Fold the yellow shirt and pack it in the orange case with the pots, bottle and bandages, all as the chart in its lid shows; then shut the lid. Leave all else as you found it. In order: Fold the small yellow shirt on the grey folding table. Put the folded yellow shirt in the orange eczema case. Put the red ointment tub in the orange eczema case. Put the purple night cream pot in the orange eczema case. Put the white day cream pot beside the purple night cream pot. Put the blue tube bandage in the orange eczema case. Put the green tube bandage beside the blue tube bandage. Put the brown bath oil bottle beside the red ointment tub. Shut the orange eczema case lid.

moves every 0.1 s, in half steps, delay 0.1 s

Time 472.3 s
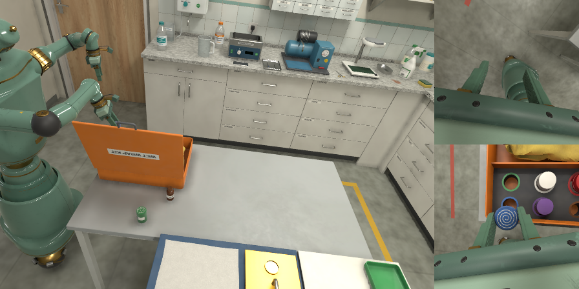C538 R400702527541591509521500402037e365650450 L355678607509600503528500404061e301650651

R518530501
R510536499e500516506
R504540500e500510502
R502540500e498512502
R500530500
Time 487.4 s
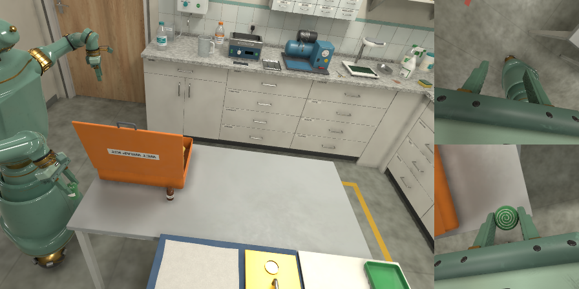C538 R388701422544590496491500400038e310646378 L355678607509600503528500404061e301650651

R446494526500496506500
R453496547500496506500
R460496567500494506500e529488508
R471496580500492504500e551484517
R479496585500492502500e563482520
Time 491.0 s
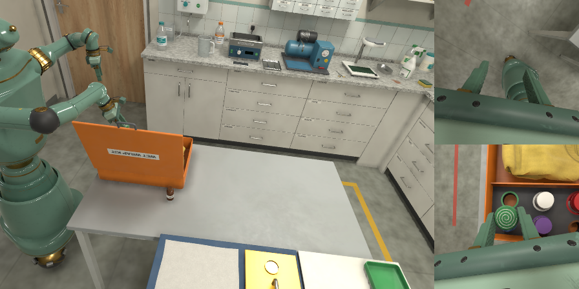C538 R410703525547588510521500402038e365646450 L355678607509600503528500404061e301649651

R516502499
R526506500
R532510502500500498500
R532514502
R526518502
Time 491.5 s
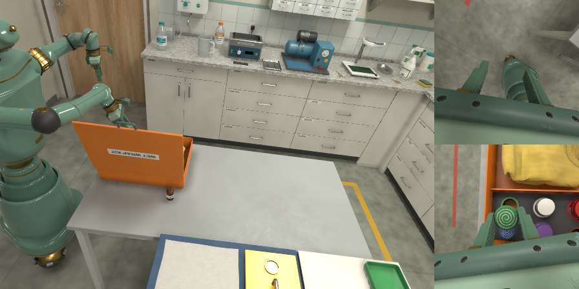C538 R414704525547588510521500402038e365648452 L355678607509600503528500404061e301649651

R522524503
R518530501
R510534501
R502532500
R500526500
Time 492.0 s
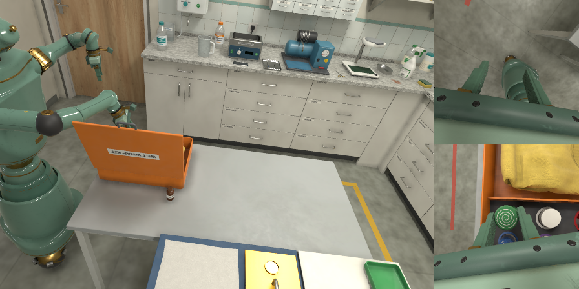C538 R421712526548587510521500402038e365653455 L355678607509600503528500404061e301649651

R500518500
R498508500
hold
hold
hold
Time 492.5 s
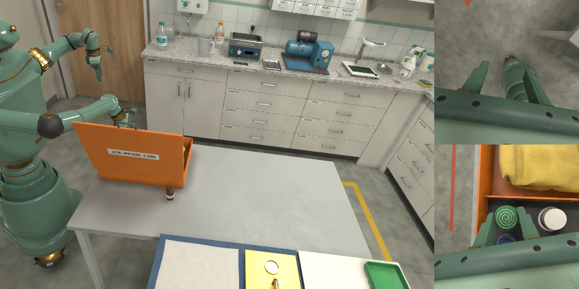C538 R421716526548587510521500402038e365656455 L355678607509600503528500404061e301649651

R500504500
R500508500
R500510500
R500508500
R498508500
R498510498
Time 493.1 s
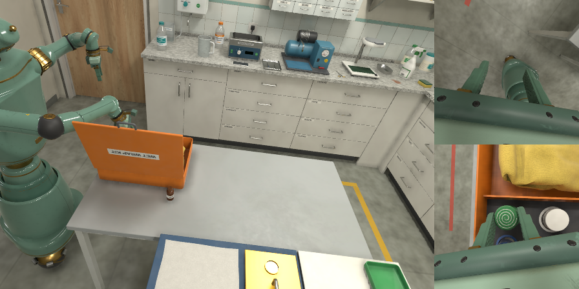C538 R421718526548587510521500402038e365657456 L355678607509600503528500404061e301649651

R500510498
R500510498
R500510498
R500510498498500500500
R500510498
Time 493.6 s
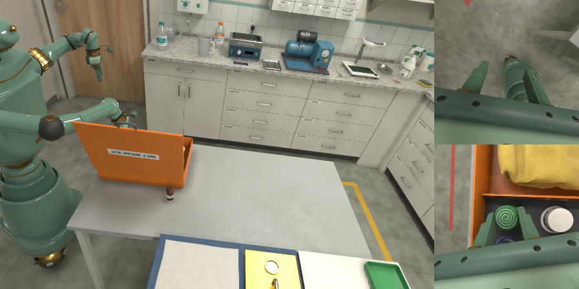C538 R421721526548587511521500402038e364659456 L355678607509600503528500404061e301649651

R498510498
R500508498
R500508498
R500510498
R498510498
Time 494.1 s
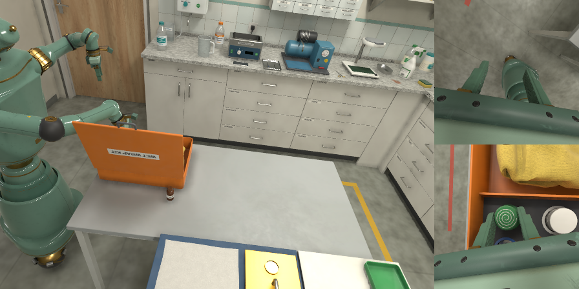C538 R421723526548587510521500402038e364661457 L355678607509600503528500404061e301649651

R498510498
R498508498
R500498500500500500500
R500500498
hold
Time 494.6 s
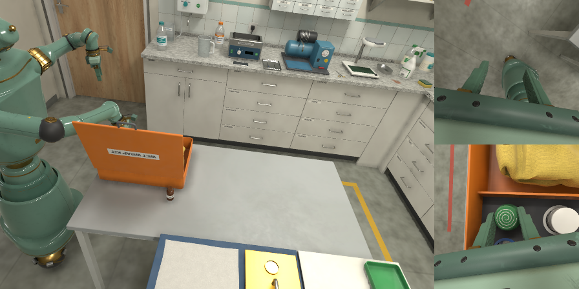C538 R421725526548587510521500402038e364661457 L355678607509600503528500404061e301649651

hold
hold
hold
R500500498498500500510
R498500498498500500508
R498498500
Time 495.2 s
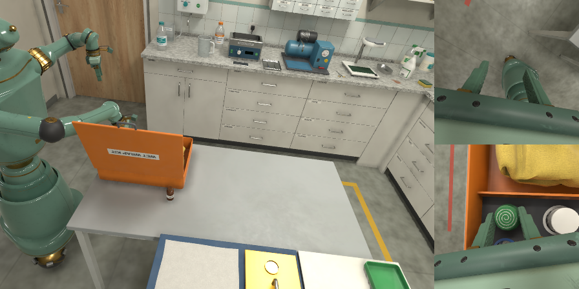C538 R421725526548587510521500402048e364661457 L355678607509600503528500404061e301649651

hold
hold
hold
R500480500
R500460500
R498438500
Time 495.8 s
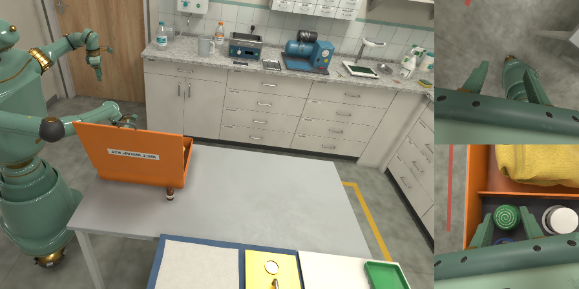C538 R421723526548587510521499402046e364660457 L355678607509600503528500404061e301649651

R498424502
R496432500
R490450499500500502500
R470464498
R446474495500502502500
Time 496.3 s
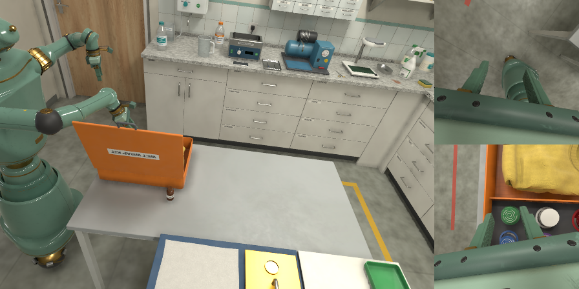C538 R420707526548587510521500402046e365650455 L355678607509600503528500404061e301649651

R421478489500504504500
R405482486498504504500
R403486480498504504500
R406492476498506506500
R422494471498506506500
